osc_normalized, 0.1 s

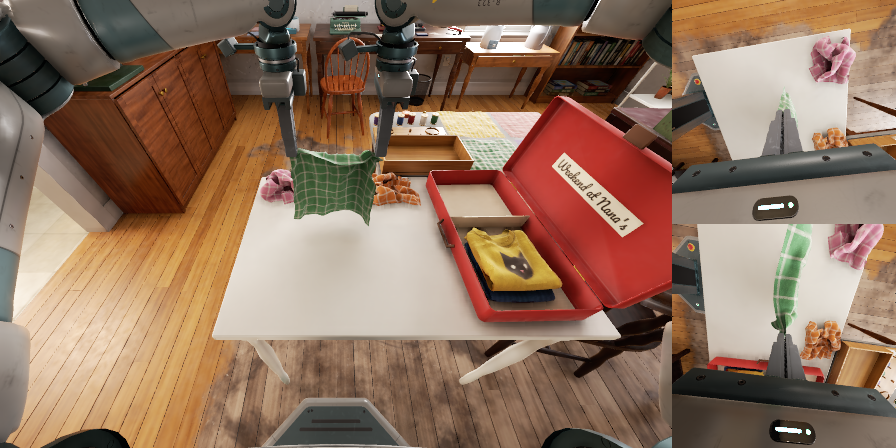R 640 -102 274, 0 0 -100, 100 0 0, 1. L 639 100 274, 0 -1 -100, 100 0 0, 2. Base. Head 0 48. Camera 135 0 587, 67 0 -75, 0 -100 0

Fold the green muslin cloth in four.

[0.014, -0.015, 0.005, 0.000, 0.000, 0.000, 1.00, 0.019, 0.014, 0.005, 0.000, 0.000, 0.000, 0.97, 0.000, 0.000, 0.000, 0.000, 0.000]
